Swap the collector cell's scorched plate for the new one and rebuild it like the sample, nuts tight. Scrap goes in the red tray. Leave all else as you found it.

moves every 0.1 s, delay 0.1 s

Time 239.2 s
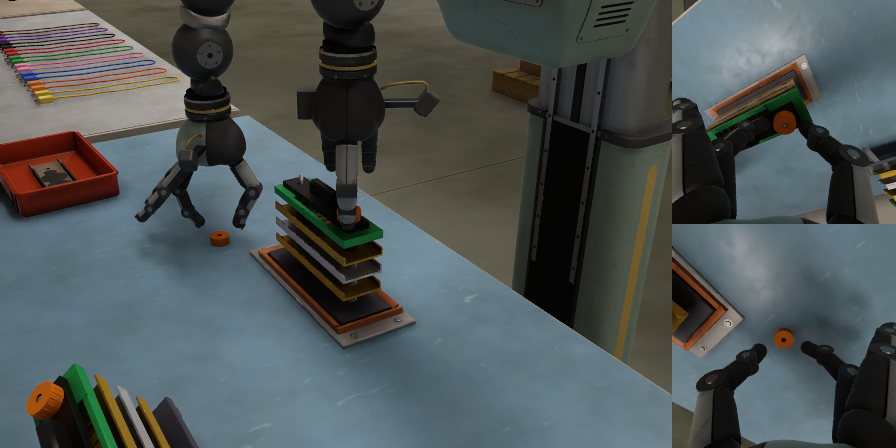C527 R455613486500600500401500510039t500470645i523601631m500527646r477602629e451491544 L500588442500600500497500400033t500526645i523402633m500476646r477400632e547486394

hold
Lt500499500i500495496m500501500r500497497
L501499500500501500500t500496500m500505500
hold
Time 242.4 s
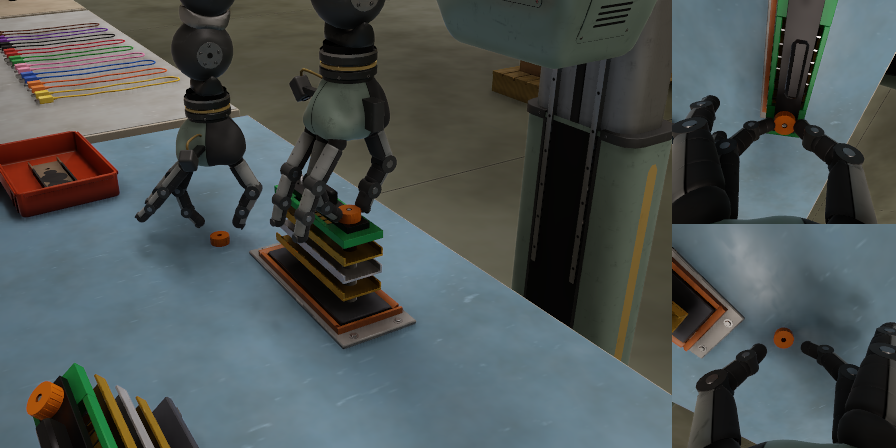C527 R455613486500600500401500510039t500470645i523601631m500527646r477602629e451491544 L500588442500600500583500556020t500520644i523422645m500483646r477422645e547470403

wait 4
L501497501
hold
L501498501
hold
Lt500493498m500512496
L501498501500499500500t500501500m500501500
Lm500499500
L501498501
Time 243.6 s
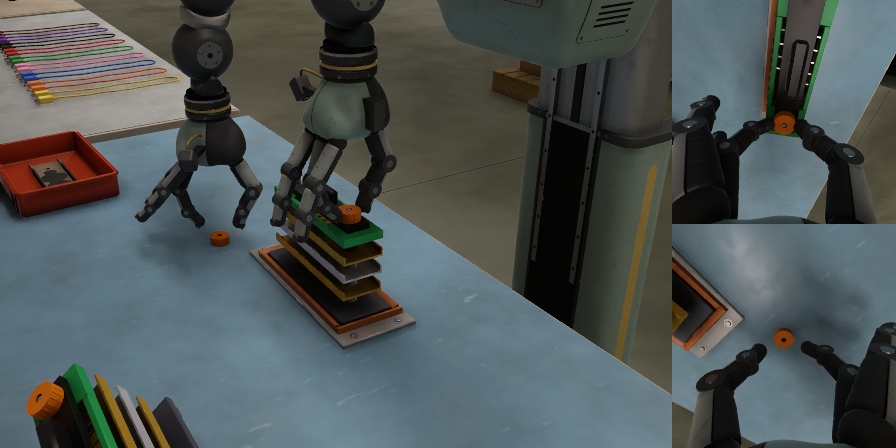C527 R455613486500600500401500510039t500470645i523601631m500527646r477602629e451491544 L500588442500600500582500557022t500521644i523422645m500482647r477422645e547470404

Lt500501499m500500499
Lt500501500
L501499501500488500500t500503500m500497499
L501497500500467500500e500503498
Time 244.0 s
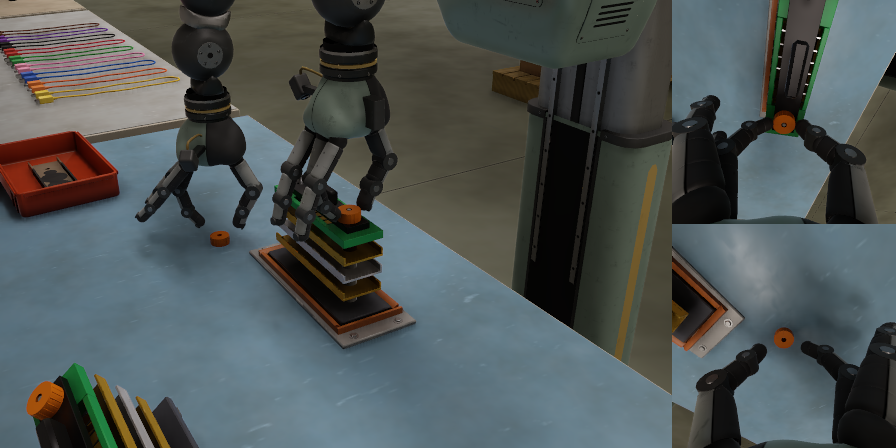C527 R455613487500600500401500510039t500470645i523601631m500527646r477602629e451491544 L500588442500600500582500557025t500522644i523422645m500480646r477422645e547470404

L501495500500451500500t500501500
L501492501500445500500t500501500i500492496m500498500r500492496
L502491501500441500500i500485491m500498501r500486492e503504495
L502492501500440500500t500502501i500484491r500484491e502503496
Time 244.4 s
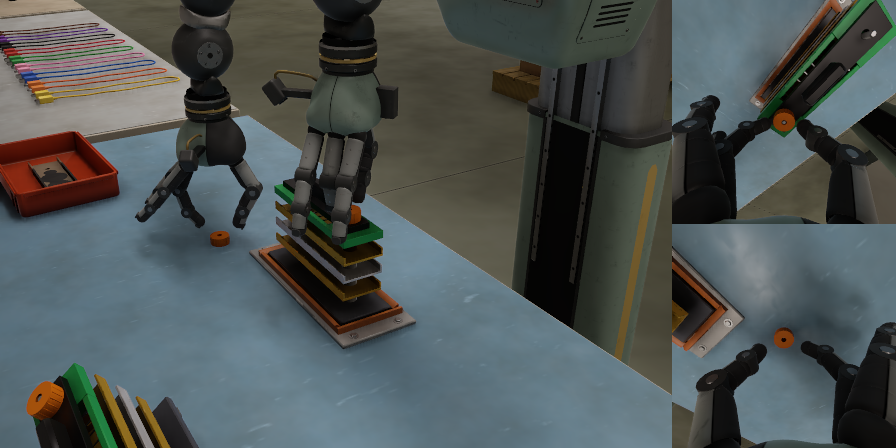C527 R455613487500600500401500510039t500470645i523601631m500527646r477602629e451491544 L500586442500600500531500595030t500524644i523420644m500477646r477421645e548472402

L501495501500441501500i500485490r500485490e501506495
L501498501500441500500i500489492r500489491e500508495
L501500501500441500500r500495495
L501502501500440500500r500496497
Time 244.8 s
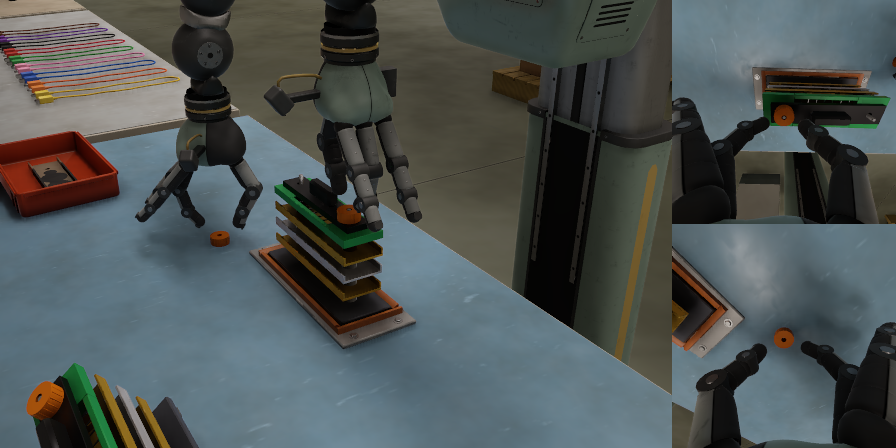C527 R455613487500600500401500510039t500470645i523601631m500527646r477602629e451491544 L500584442500600500446500584033t500526645i523402633m500475647r477403634e549474399

L501504501500441500500i500497498r500495495e496511495
L500506500500441501500e496510496
L500507501500441501500r500496496e495512496
L501506501500440500500r500498498e496513496
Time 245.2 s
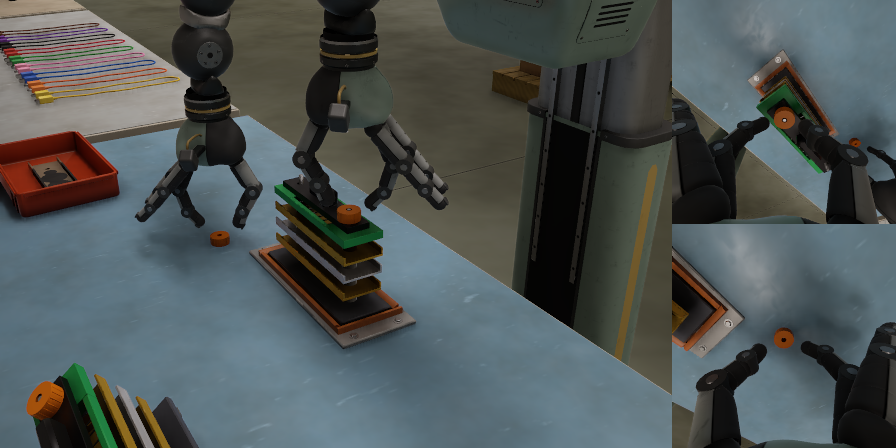C527 R455613486500600500401500510039t500470645i523601631m500527646r477602629e451491544 L500586442500600500401500510033t500526645i523399630m500475647r477402633e548478397

L501504501500454500500e497510497
L501501501500479500500r500498498e498505499
L501500501500494500500
hold
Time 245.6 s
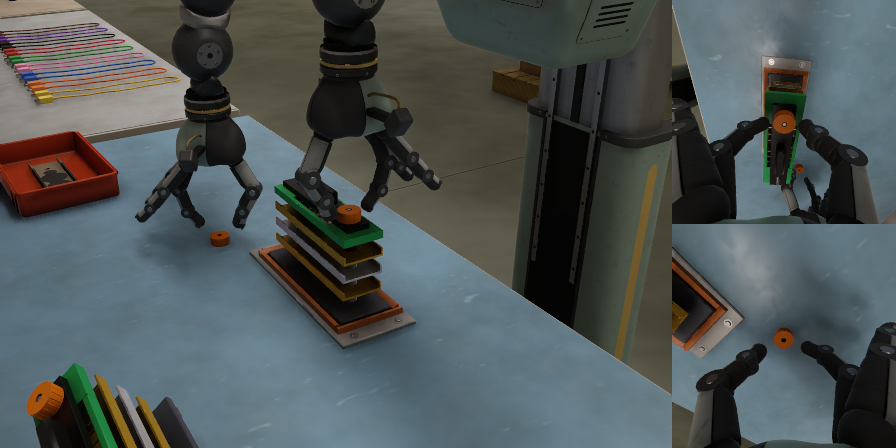C527 R455613486500600500401500510039t500470645i523601631m500527646r477602629e451491544 L500588442500600500414500448033t500526645i523399630m500475647r477404635e547482396

L501499501
Lt500496500m500504500r500493494
L501500501500501500500t500494500m500505500
Lm500505500
Lt500494500m500505500
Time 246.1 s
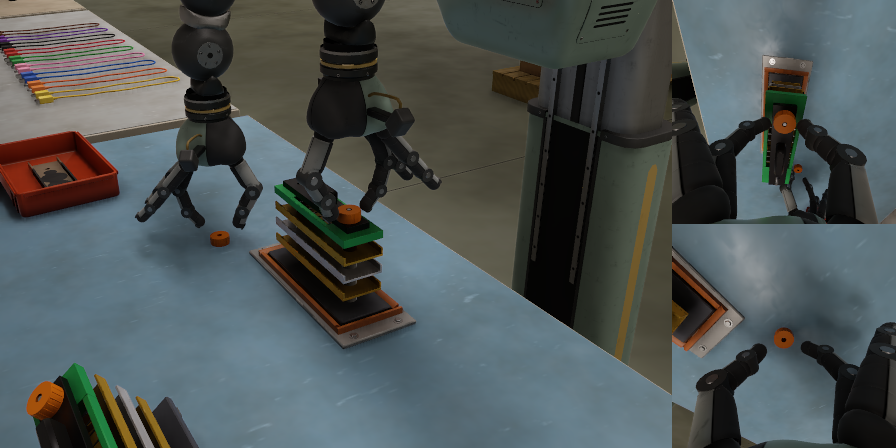C527 R455613486500600500401500510039t500470645i523601631m500527646r477602629e451491544 L500588443500600500414500448028t500524645i523399630m500478647r477402633e547482396

Lt500499500m500505500
Lm500502500
L501499501500504500500t500490496i500500499m500513495r500499499
L501499500500511500500t500481492i500503502m500525488r500502502
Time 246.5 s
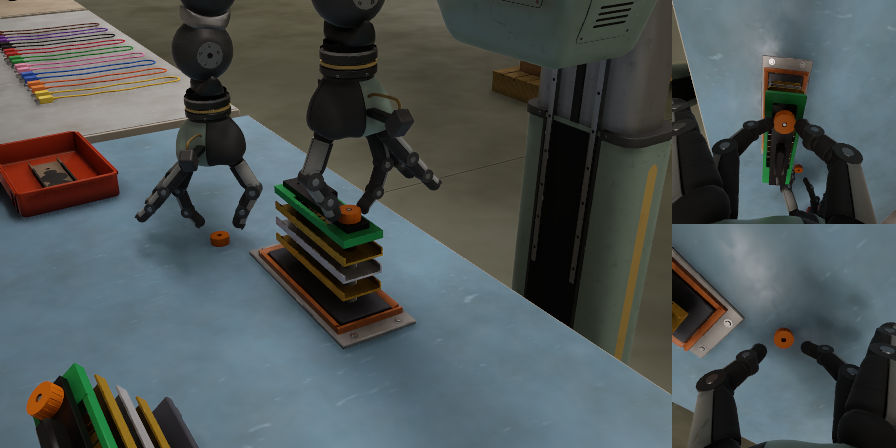C527 R455613486500600500401500510039t500470645i523601631m500527646r477602629e451491544 L500588443500600500414500449023t500522646i523399630m500481647r477400631e547482396

L501499500500525500500t500475489i500506505m500533482r500505504
L501499501500541500500i500506505r500507505e499494504
L501499501500552500500i500505503r500507505
L502499501499556500500i500504502r500507505
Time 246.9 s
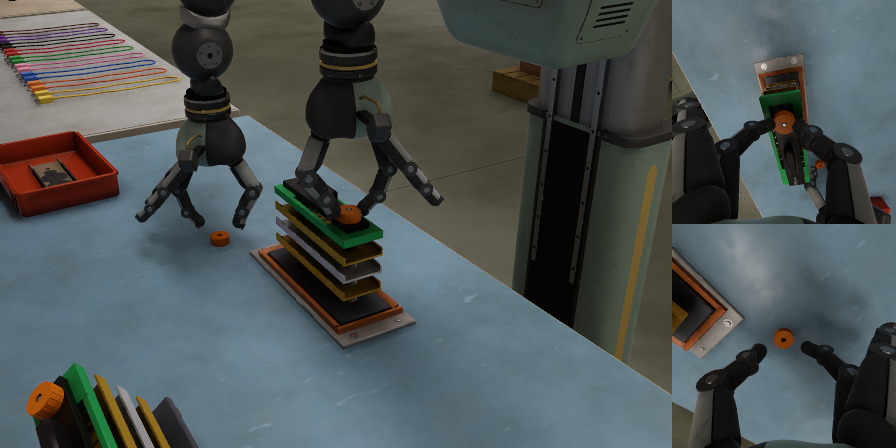C527 R455613486500600500401500510039t500470645i523601631m500527646r477602629e451491544 L500588442500600500401500483019t500519644i523406637m500483646r477405635e547481396

L501499500499556500500i500503502r500507504e499492504
L501499500500557500500i500507504r500507504
L501499500500556500500e499492505
L501498500500556500500i500505503r500506503
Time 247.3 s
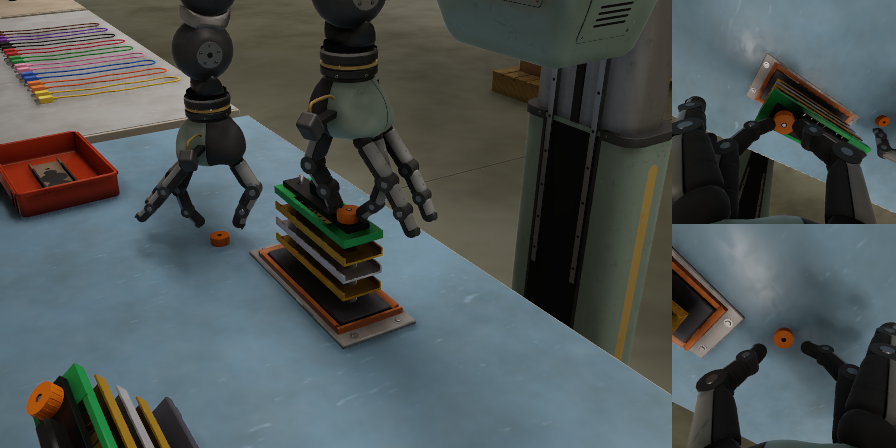C527 R455613487500600500401500510039t500470645i523601631m500527646r477602629e451491544 L500588442500600500422500562019t500519644i523411640m500483646r477414641e547478398

L501499500500556500500i500504502r500506503
L501499500499555500500e498492507
L501498500499557500500r500504502e498496505
L500498500500557500500i500503501e499503500
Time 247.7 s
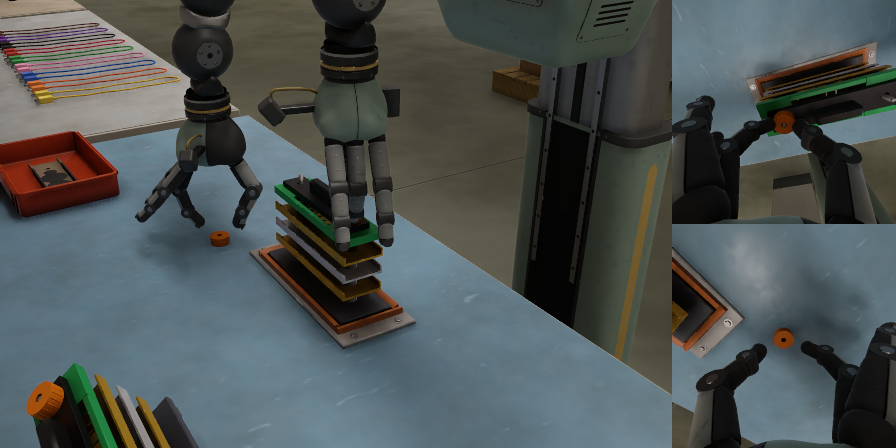C527 R455613486500600500401500510039t500470645i523601631m500527646r477602629e451491544 L500588442500600500493500600018t500519644i523418643m500483646r477420644e547474400

L500499500500555500500
L500499501500557500500
L500498501499544500500i500502501
L500498501500522500500e499495505
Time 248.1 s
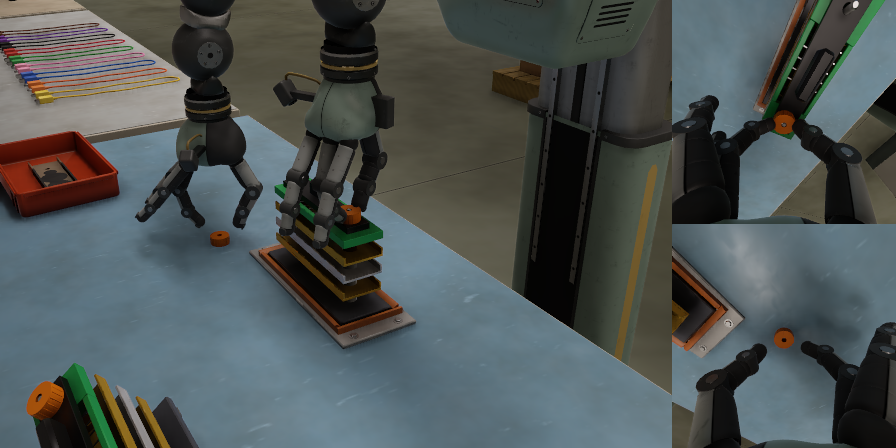C527 R455613486500600500401500510039t500470645i523601631m500527646r477602629e451491544 L500588442500600500570500571018t500519644i523421645m500483646r477422645e547474401

hold
hold
L501499501
R501500501t500501500i500502498 Lt500481492m500529486
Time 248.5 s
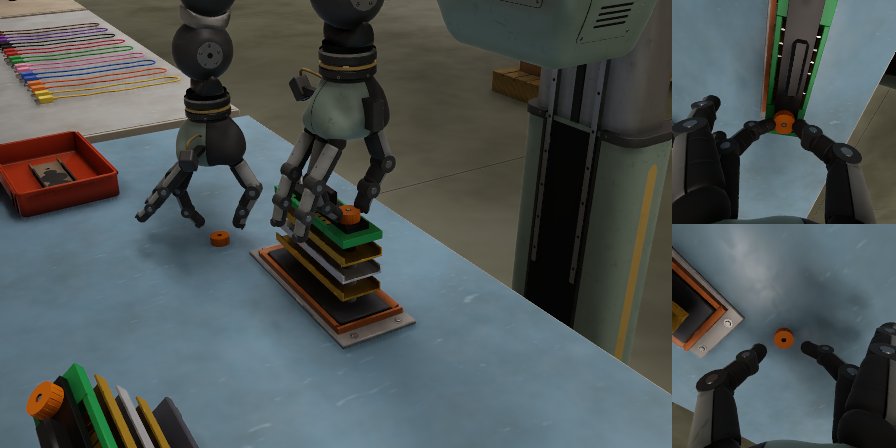C527 R455613486500600500401500510039t500470645i523601631m500527646r477602629e451491544 L500588442500600501583499556018t500519644i523422645m500483646r477422645e547472402

R500506501500499500500t500504500m500496500 Lt500492497m500513495
R500513501t500505500 L501498501499500500500t500501500m500500501
R500513500m500496500 Lm500499500
R501509500t500505500m500496500 L501499501500500500500t500501500
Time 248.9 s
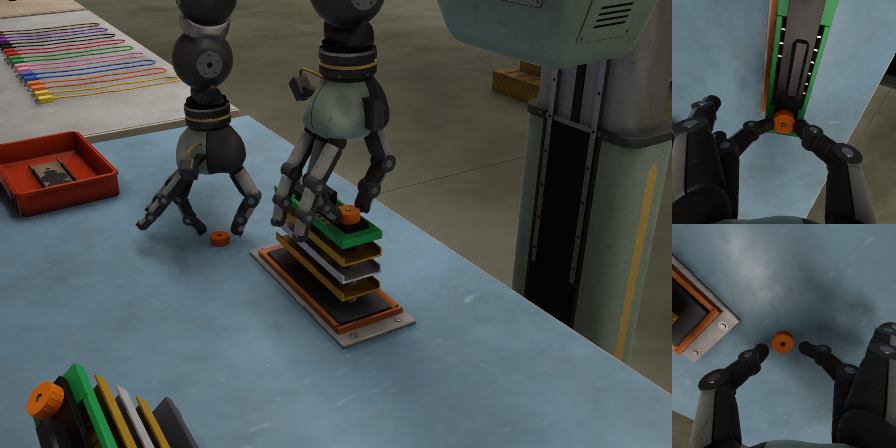C527 R454617487500600500400500509033t500474645i523600632m500524646r477602629e450493543 L500588442500600500582500557022t500520645i523422645m500481647r477422645e547472402

R501504500t500504500m500496500 Lm500500499
R501501501t500504500m500496500 Lt500502499m500499499
R501499501t500504500m500496500 L501491500t500506500i500494497m500495500r500494497
R501499501500501500500t500504500m500496500 L501480500t500510500i500486492m500490500r500486492
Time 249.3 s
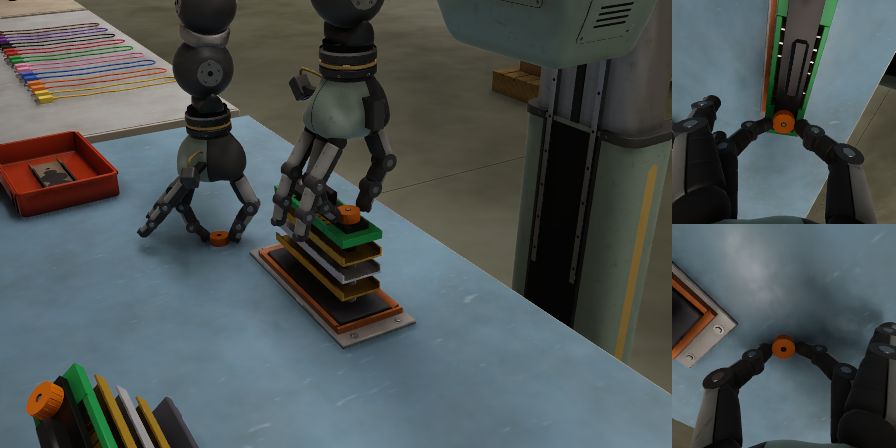C527 R454618486500600500400500509025t500478645i523600632m500520646r477602629e450495542 L500588442500600500582500557025t500522644i523422645m500479646r477422645e547472402

Rt500501500m500499500 L503473497500497501500t500510500i500486492m500490500r500486492
Rt500505498i500501499m500492497r500498502 L505473492500492500500t500507500i500487491m500494500r500487491
Rt500510496i500498502m500484494r500494505 L509483481500483500500i500489492r500488491
Rt500512495i500495504m500481492 L514496469500473500500i500491493r500490493
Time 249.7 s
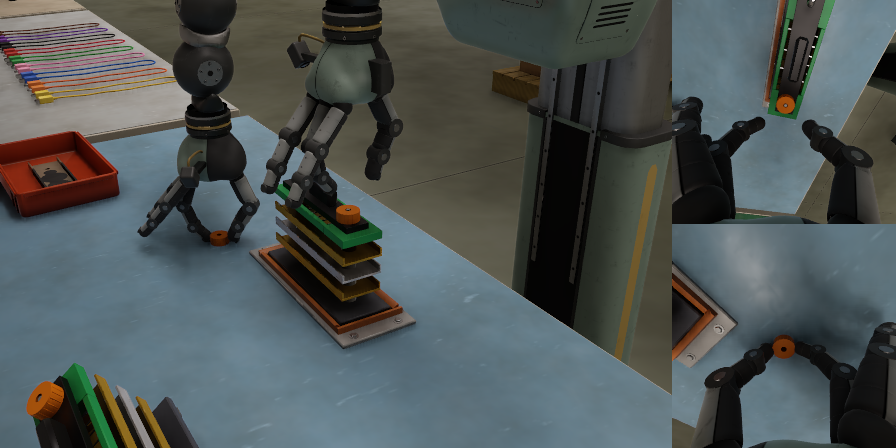C527 R455618487500600500401500510022t500480645i523599632m500519646r477602630e450495542 L501577439500600500577500564044t500531645i523407636m500470647r477406636e554467401

R500491500t500511496i500493505m500482493r500494505 L518505459500465500500i500493495
R501478500t500511496i500493505m500482493r500494505 L520508453500461500500i500496497e532529469
R501463500i500493505r500493505 L522508452500460500500i500498498r500499499e535536468
R501452501i500493504r500493505 L523509451500458500500i500499499e536531475
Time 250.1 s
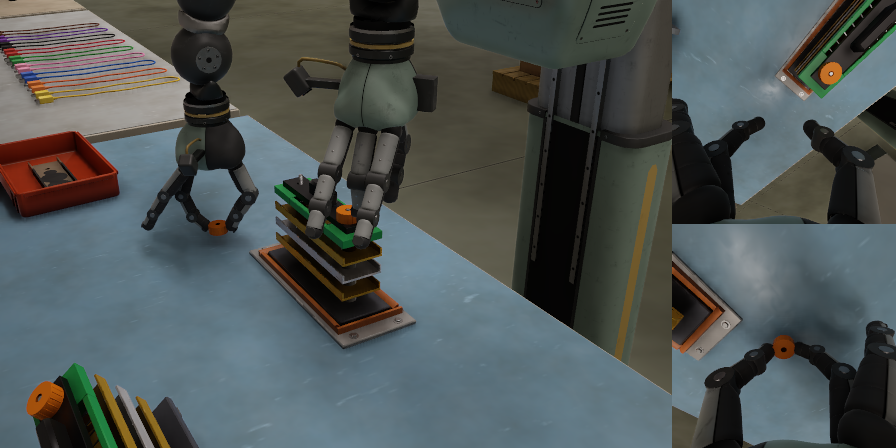C527 R455612487500600500401500510020t500480644i523592638m500518646r477594636e451492543 L508579421500600500534500594044t500532645i523398630m500470647r477399631e567474391

R502446500500499500500i500494504r500494504 L521508452499458500500e533522484
R503444500500498500500r500494504 L521508453499458500500e532518488
R511447496500494500500i500496502 L520508456500461500500
R521454490500488500500i500498501 L518507459500465500500
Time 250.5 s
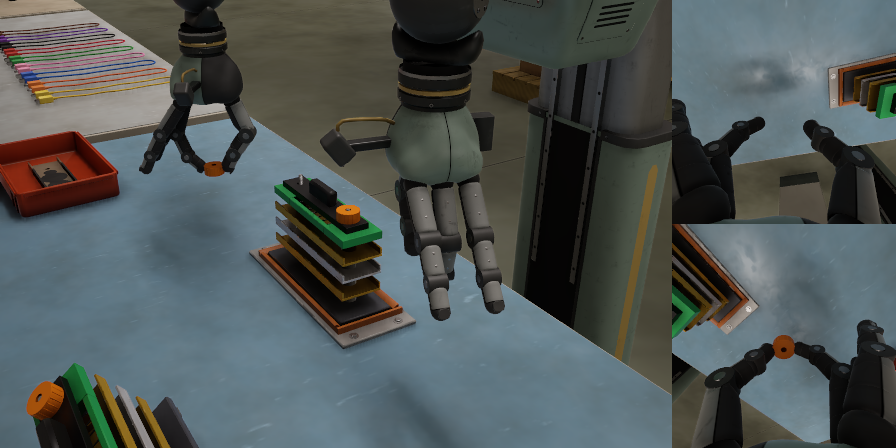C527 R456589486500600499400500507020t500480644i523586642m500518646r477587641e455478550 L518583399500600501471499596045t500532645i523397629m500470647r477399631e584485382

R532469482501481500500 L514505468499472499500
R542483476501474500500i500498501r500500499 L510503478499480499500
R546493474500472500500 L505502489499490500500
R545497475500472500500r500499500 L502500497499497500500
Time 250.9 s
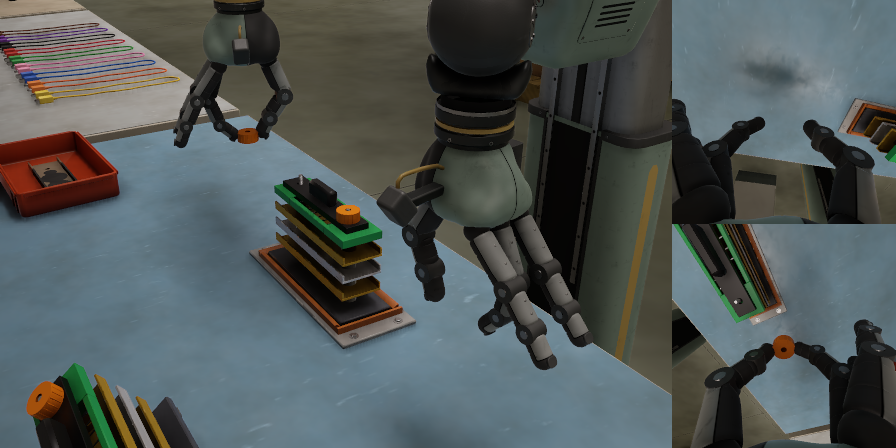C527 R471577477500600500403500476020t500480644i523583643m500518646r477584643e462469545 L523586386500600501437500578045t500532645i523397629m500470647r477399631e592491380

R536499481500478500500r500495502
R525499487500485499500
R513499494499492499500i500499500r500495502 L500499503500500500500
R505500499 L500499502
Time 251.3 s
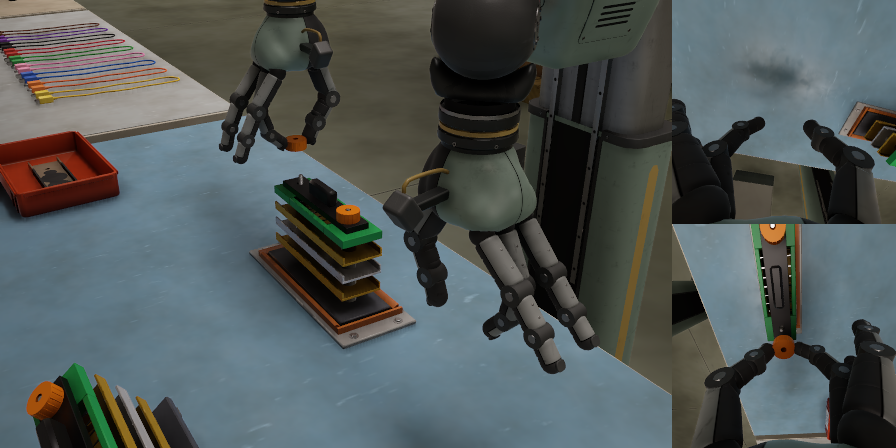C527 R484577469500600501414500449020t500480644i523582644m500518646r477580644e467467533 L523586386500600500437500577045t500532645i523397629m500470647r477399631e593491380

hold
R501499502500500500500i500497501r500499501
R501499501
hold
